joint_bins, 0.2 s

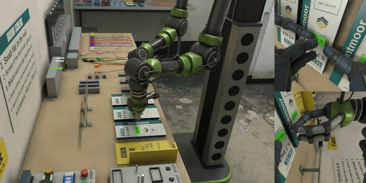R joints -43 7 76 34 -48 -50, 435 274 901, 22 97 -7, 2 6 100, 126, tips 0 -75 146, 12 75 146, -12 74 147. L joints 27 4 95 -5 -101 -111, 438 329 855, 1 -59 -81, -13 80 -59, 9, tips 0 13 146, 12 -12 146, -12 -13 147. Torso joints 692. Base. Camera 590 1213 1463, -15 -85 -50, -99 15 5

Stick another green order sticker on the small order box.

128 128 130 127 126 130 255 128 128 128 128 128 128 128 128 128 130 129 127 132 128 130 25 128 129 128 128 127 128 128 127 128 128 128 128 128
